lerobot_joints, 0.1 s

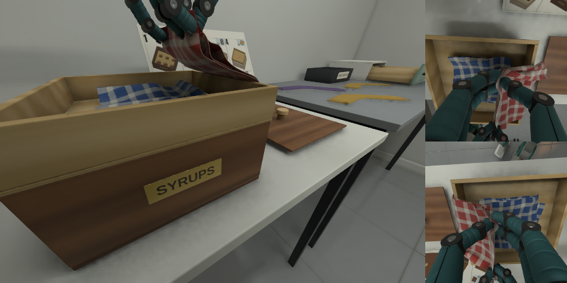R joints 125 39 -75 102 108 -90 -30, 398 29 1018, 0 0 -100, -51 86 0, 0, tips 0 -12 145, 12 0 145, -12 1 146. L joints 124 53 -84 93 -71 89 6, 503 87 1018, 0 0 -100, 51 -86 0, 0, tips 0 14 144, 12 0 146, -12 -2 145. Torso joints 428. Base. Head 0 30. Camera 193 0 987, 87 0 -50, 0 -100 0
{"right_j1.pos": 124.6, "right_j2.pos": 39.0, "right_j3.pos": -75.4, "right_j4.pos": 102.5, "right_j5.pos": 108.3, "right_j6.pos": -89.8, "right_j7.pos": -29.8, "right_grip.pos": 0, "right_thumb_x.pos": 0.0, "right_thumb_y.pos": -11.8, "right_thumb_z.pos": 144.7, "right_index_x.pos": 11.5, "right_index_y.pos": 0.3, "right_index_z.pos": 144.7, "right_middle_x.pos": -11.5, "right_middle_y.pos": 1.0, "right_middle_z.pos": 146.2, "left_j1.pos": 123.6, "left_j2.pos": 53.3, "left_j3.pos": -83.8, "left_j4.pos": 93.0, "left_j5.pos": -71.0, "left_j6.pos": 89.1, "left_j7.pos": 6.0, "left_grip.pos": 0, "left_thumb_x.pos": 0.0, "left_thumb_y.pos": 14.0, "left_thumb_z.pos": 143.9, "left_index_x.pos": 11.5, "left_index_y.pos": -0.2, "left_index_z.pos": 145.8, "left_middle_x.pos": -11.5, "left_middle_y.pos": -1.5, "left_middle_z.pos": 145.2, "t1.pos": 427.9, "forward.pos": 0.0, "left.pos": 0.0, "turn_left.pos": 0.0, "pan.pos": 0.0, "tilt.pos": 30.0}

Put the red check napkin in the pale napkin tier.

{"right_j1.pos": 124.2, "right_j2.pos": 33.5, "right_j3.pos": -77.2, "right_j4.pos": 102.6, "right_j5.pos": 106.1, "right_j6.pos": -86.5, "right_j7.pos": -25.2, "right_grip.pos": 0, "right_thumb_x.pos": 0.0, "right_thumb_y.pos": 15.9, "right_thumb_z.pos": 128.3, "right_index_x.pos": 11.5, "right_index_y.pos": -17.7, "right_index_z.pos": 133.9, "right_middle_x.pos": -11.5, "right_middle_y.pos": -22.0, "right_middle_z.pos": 132.6, "left_j1.pos": 121.5, "left_j2.pos": 59.7, "left_j3.pos": -85.8, "left_j4.pos": 101.5, "left_j5.pos": -72.3, "left_j6.pos": 85.5, "left_j7.pos": 7.0, "left_grip.pos": 0, "left_thumb_x.pos": 0.0, "left_thumb_y.pos": -12.2, "left_thumb_z.pos": 129.2, "left_index_x.pos": 11.5, "left_index_y.pos": 21.0, "left_index_z.pos": 132.8, "left_middle_x.pos": -11.5, "left_middle_y.pos": 17.7, "left_middle_z.pos": 133.6, "t1.pos": 427.9, "forward.pos": 0.1, "left.pos": 0.2, "turn_left.pos": 0.0, "pan.pos": 0.0, "tilt.pos": 29.9}
